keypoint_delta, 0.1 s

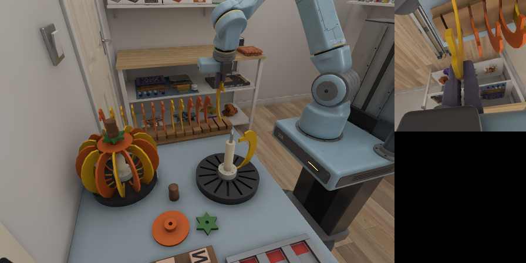R 78 264 673, -4 99 15, -98 -1 -20, 4. Camera 1311, 0 56 83, 100 -1 0

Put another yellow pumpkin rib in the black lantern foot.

R505474448499501497507501502
